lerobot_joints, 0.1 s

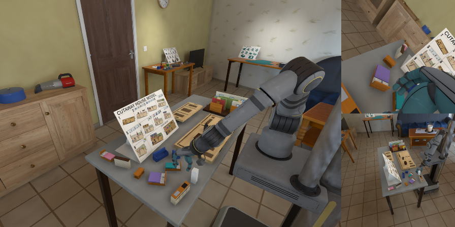R joints -96 31 -43 120 145 -18 -92, 353 311 109, 0 -1 -100, 100 8 0, 40, tips 12 13 104, 20 65 105, 5 66 105. Torso joints 577. Base. Camera 89 784 637, 51 -73 -46, -81 -58 2
{"j1.pos": -95.9, "j2.pos": 30.7, "j3.pos": -42.9, "j4.pos": 120.4, "j5.pos": 144.6, "j6.pos": -17.7, "j7.pos": -91.6, "grip.pos": 50, "thumb_x.pos": 12.5, "thumb_y.pos": 12.9, "thumb_z.pos": 104.2, "index_x.pos": 19.9, "index_y.pos": 65.5, "index_z.pos": 105.5, "middle_x.pos": 5.1, "middle_y.pos": 65.8, "middle_z.pos": 105.3, "t1.pos": 576.5, "forward.pos": 0.0, "left.pos": 0.0, "turn_left.pos": 0.0}

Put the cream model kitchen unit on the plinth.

{"j1.pos": -93.8, "j2.pos": 40.1, "j3.pos": -33.8, "j4.pos": 111.3, "j5.pos": 145.9, "j6.pos": -26.3, "j7.pos": -77.5, "grip.pos": 50, "thumb_x.pos": 12.6, "thumb_y.pos": 12.7, "thumb_z.pos": 104.2, "index_x.pos": 19.9, "index_y.pos": 65.6, "index_z.pos": 105.5, "middle_x.pos": 5.1, "middle_y.pos": 65.9, "middle_z.pos": 105.3, "t1.pos": 575.7, "forward.pos": 0.0, "left.pos": 0.1, "turn_left.pos": 0.0}
